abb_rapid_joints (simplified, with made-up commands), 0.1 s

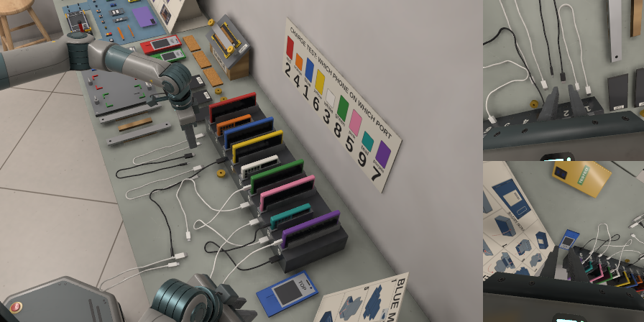R joints 97 81 -99 118 -102 58 -155, 593 -452 210, 51 14 -85, -26 96 0, 25. L joints 71 32 -76 88 -110 90 -132, 683 184 73, 9 -1 -100, 10 100 0, 25. Torso joints 741. Base. Camera 435 -801 1122, 26 60 -75, 92 -40 0
T_ROB_R: MoveAbsJ [97.4,81.5,-99.0,117.5,-102.4,58.2,-155.5], v10, fine, tool0;
T_ROB_R: g_MoveTo 24.8;
T_ROB_L: MoveAbsJ [71.3,32.0,-75.8,88.1,-109.7,89.8,-131.9], v10, fine, tool0;
T_ROB_L: g_MoveTo 25.4;
Set_torso [740.8];
Set_base [0.0,0.0,0.0];

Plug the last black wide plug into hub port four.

T_ROB_L: MoveAbsJ [70.9,32.3,-76.0,88.0,-110.1,89.3,-131.7], v60, fine, tool0;
